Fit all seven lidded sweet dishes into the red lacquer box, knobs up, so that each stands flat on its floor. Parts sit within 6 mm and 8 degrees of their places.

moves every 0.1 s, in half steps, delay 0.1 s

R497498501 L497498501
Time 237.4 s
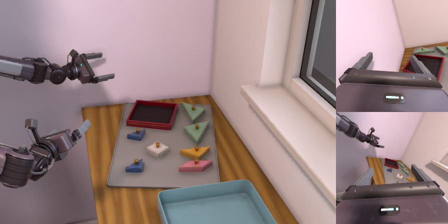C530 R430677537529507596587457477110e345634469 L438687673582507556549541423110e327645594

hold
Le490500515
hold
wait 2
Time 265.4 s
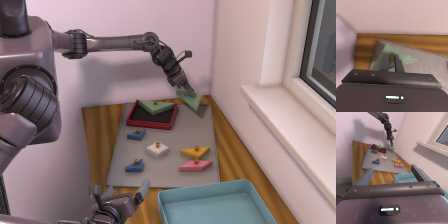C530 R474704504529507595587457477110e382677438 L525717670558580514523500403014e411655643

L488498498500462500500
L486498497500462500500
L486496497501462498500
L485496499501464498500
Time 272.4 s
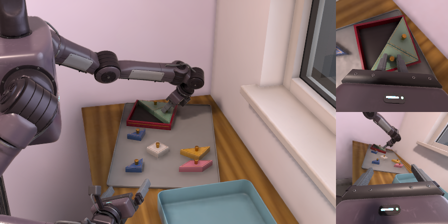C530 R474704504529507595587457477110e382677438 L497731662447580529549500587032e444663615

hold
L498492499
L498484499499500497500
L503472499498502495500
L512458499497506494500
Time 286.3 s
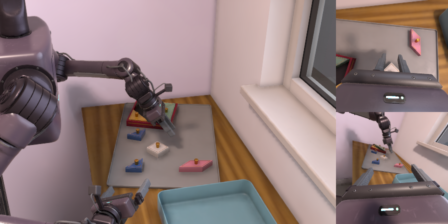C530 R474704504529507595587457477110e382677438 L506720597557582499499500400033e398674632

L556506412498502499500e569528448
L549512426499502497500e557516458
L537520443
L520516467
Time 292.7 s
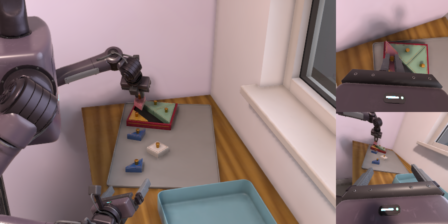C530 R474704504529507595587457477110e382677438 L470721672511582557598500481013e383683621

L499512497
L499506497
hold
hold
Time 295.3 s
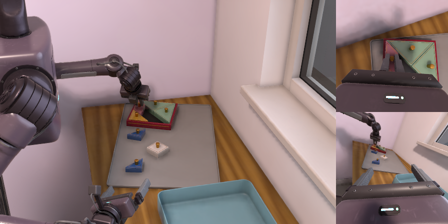C530 R474704504529507595587457477110e382677438 L470730672512582556598500479013e379676629

hold
hold
L498498499
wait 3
L499498497500500500520
hold
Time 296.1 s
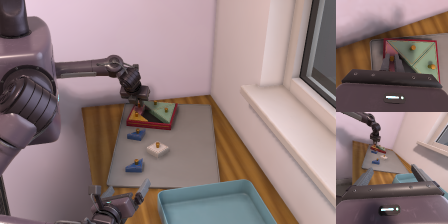C530 R474704504529507595587457477110e382677438 L470731672512582556598500479013e379676629

hold
hold
hold
hold
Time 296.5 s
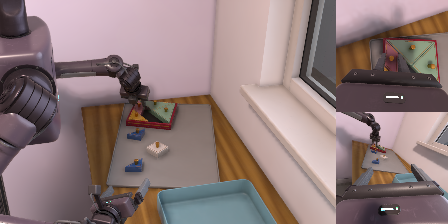C530 R474704504529507595587457477110e382677438 L470731672512582556598500479033e379676629

L498496499
L498488499
L498476495500502500500
L499454488500504500500
L498444478500510500500
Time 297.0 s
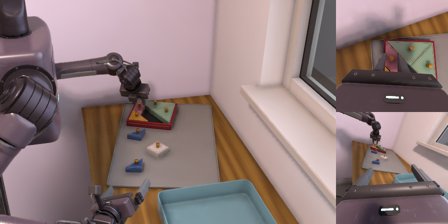C530 R474704504529507595587457477110e382677438 L470727672513582556598500478033e379677628

L499458456500518500500
L498478436499526502500
L498490427499532502500
L497498421497534501500
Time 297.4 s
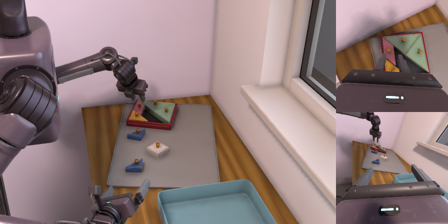C530 R474704504529507595587457477110e382677438 L470720661521582553593500463033e378683621

L498500419497534501500
L498500419497534501500
L498500419499536502500
L497502417499536502500e465466522
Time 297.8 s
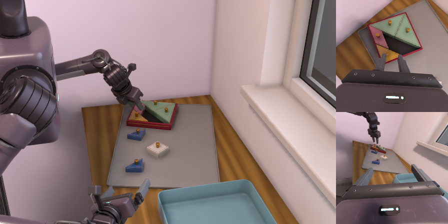C530 R474704504529507595587457477110e382677438 L469720643533583544580500440033e370680621

L497504417498534499500e469462524
L497508421498532499500e475458530
L498516436499528502500e487456536
L499520452499522502500e495458536
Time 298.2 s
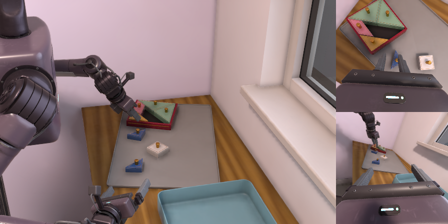C530 R474704504529507595587457477110e382677438 L469721626543584534562501421033e364672627

L496516473498512499500e495470522
L497508489e498486512
L497504496e500496504
Le500498500
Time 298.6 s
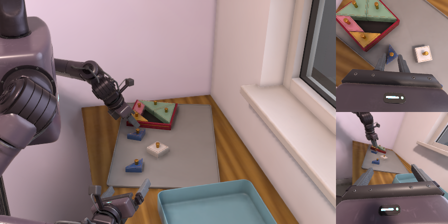C530 R474704504529507595587457477110e382677438 L469724621545584530556500417033e363665632

hold
hold
hold
L500498500
L501504503
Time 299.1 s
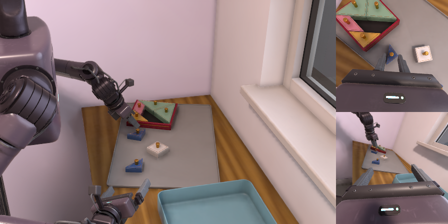C530 R474704504529507595587457477110e382677438 L469725621545584530556500417033e363665632

L504512505
L511526506
L516536509
L513530509
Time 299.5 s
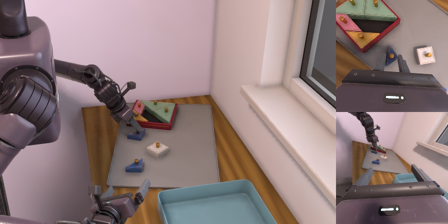C530 R474704504529507595587457477110e382677438 L471730623545584530556500417033e365664634

L506516506500502500500
L499506502
hold
hold
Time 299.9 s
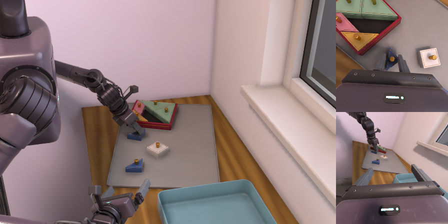C530 R474704504529507595587457477110e382677438 L472733624545584530555500417033e366664635

L499498497500500500467
hold
L498500499
hold
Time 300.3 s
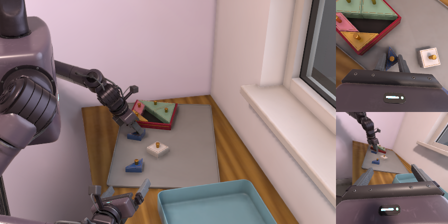C530 R474704504529507595587457477110e382677438 L472733623545584530555500417033e366664635

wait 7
L498500499
hold
hold
L498488499
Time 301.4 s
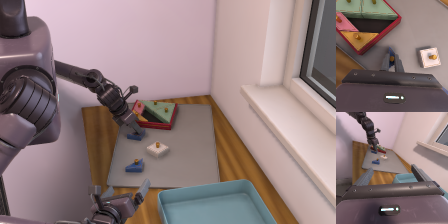C530 R474704504529507595587457477110e382677438 L472733623545584530555500417013e366664635

L498472499
L500444500500498500500
L500426504500496500500e504554454
L500436521500488500500e520570445
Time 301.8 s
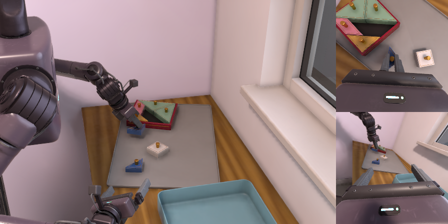C530 R474704504529507595587457477110e382677438 L472722624545584530556500417013e366670630

L503458536502476501500e544574444
L508480549502470501500e553566447
L509492555500466500500e554560442
L509498555501464498500e550556436
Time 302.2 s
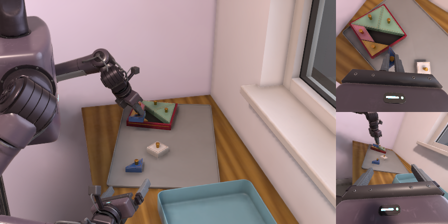C530 R474704504529507595587457477110e383677438 L474717634538584539572500431013e376684618

L507498554501464498500e548546440
L506498553500466500500e544530456
L506496553502466501500e536514479
L504496552502466501500e529504497
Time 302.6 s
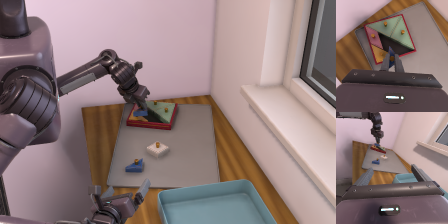C530 R474704504529507595587457477110e382677438 L475717645528584547586500449013e383691609

L503498554500466500500e529500509
L505498555501464498500e532494517
L506496553503466499500
L504496548502468501500
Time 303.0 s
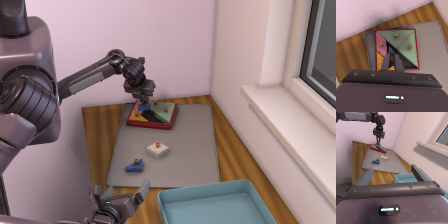C530 R474704504529507595587457477110e382677438 L477717657514584553597500474013e391691609

L503502540500472500500
L502514526501482498500
L501526512
L499528502500498500500
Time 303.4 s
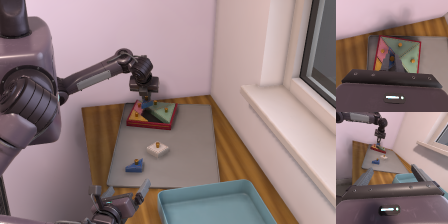C530 R474704504529507595587457477110e382677438 L478720665504584555600500491013e395687616

L496520498
L497512496
L498506499
hold
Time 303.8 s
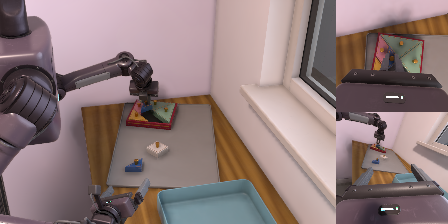C530 R474704504529507595587457477110e382677438 L477724665504584555600500492013e394686618

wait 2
L499500497
L498502499500502500500
L498506499
L498508499
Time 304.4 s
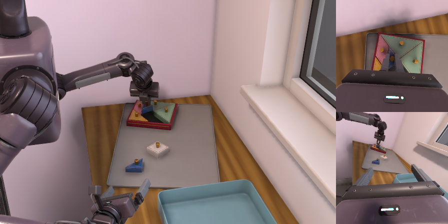C530 R474704504529507595587457477110e382677438 L478725665504584554600500491013e393686619

L497508501
L498510499
L498510499
L499508502
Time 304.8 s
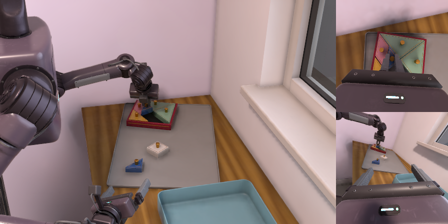C530 R474704504529507595587457477110e382677438 L477728665504584554600501491013e392684621

L498508504
L498508504
L496508503
L497508501
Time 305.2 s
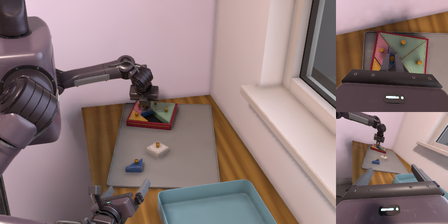C530 R474704504529507595587457477110e382677438 L477730666504584554600500491013e391683623

L498508499
L498504499
L499502497
hold
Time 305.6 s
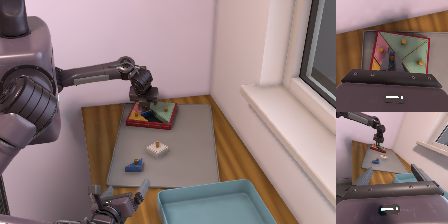C530 R474704504529507595587457477110e382677438 L477731666504584554600500491013e391682624

hold
L498498499
hold
hold
hold
L498498499500500500520
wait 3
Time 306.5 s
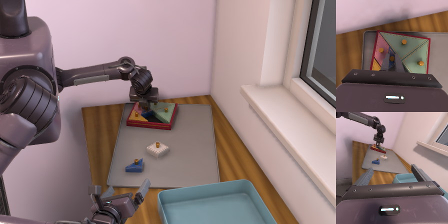C530 R474704504529507595587457477110e382677438 L477731666504584555600501491015e391682624

hold
hold
hold
L501490498
L500476496
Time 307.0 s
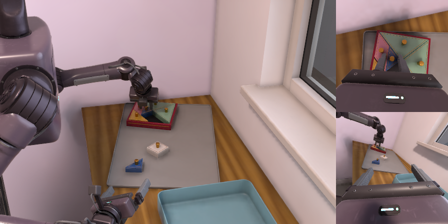C530 R474704504529507595587457477110e382677438 L477731666504584554600501491033e391682624

L500456487501504498500
L503444472500510500500
L507456445500520500500
L513476416500530500500
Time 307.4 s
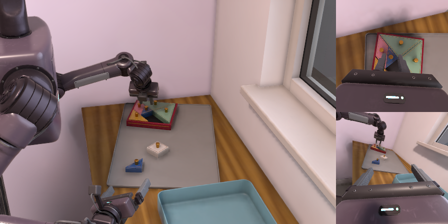C530 R474704504529507595587457477110e382677438 L478722662508584554599500486033e393688615

L514490401500536500500
L515498395500538500500
L516500393500538500500
L516500393500538500500
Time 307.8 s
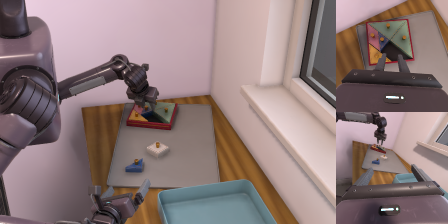C530 R474704504529507595587457477110e382677438 L482720640523584550591500459033e389691610

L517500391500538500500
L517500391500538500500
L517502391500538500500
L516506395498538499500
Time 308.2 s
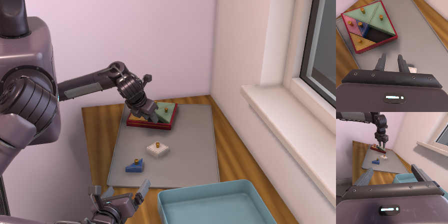C530 R474704504529507595587457477110e382677438 L485720619534583543578500437033e389690610

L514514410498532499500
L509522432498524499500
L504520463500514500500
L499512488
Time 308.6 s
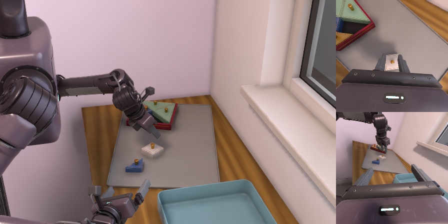C530 R474704504529507595587457477110e382677438 L488723598544583533559500419033e394684622

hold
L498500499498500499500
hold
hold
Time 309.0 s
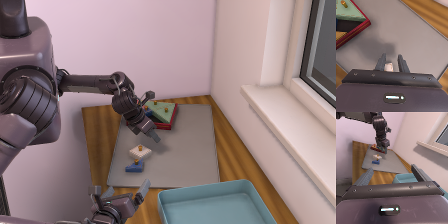C530 R474704504529507595587457477110e382677438 L488725597545583532559500419033e395683623

hold
hold
L494496499
L488492498
L477486492
